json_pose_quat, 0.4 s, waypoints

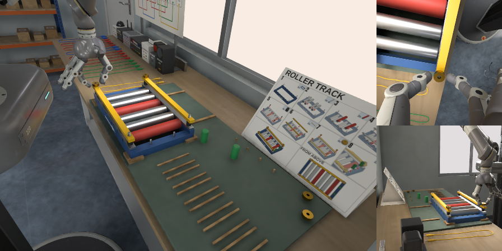R 203 526 944, 0 0 -100, -89 -46 0, 33, tips 0 -29 176, 30 125 157, 0 27 178, -30 123 159. Base. Camera 341 -391 1363, 24 78 -58, 97 -24 8
{"arm": {"position": [0.203, 0.526, 0.944], "rotation": [0.001, 0.853, -0.522, 0.000], "gripper": 0.033, "thumb": [0.000, -0.029, 0.176], "index": [0.030, 0.125, 0.157], "middle": [0.000, 0.027, 0.178], "ring": [-0.030, 0.123, 0.159]}, "base": [0.000, 0.000, 0.000]}

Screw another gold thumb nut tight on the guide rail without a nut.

{"arm": {"position": [0.202, 0.525, 0.945], "rotation": [0.001, 0.848, -0.530, 0.000], "gripper": 0.019, "thumb": [0.000, -0.021, 0.176], "middle": [0.000, 0.021, 0.178], "ring": [-0.030, 0.125, 0.157]}}
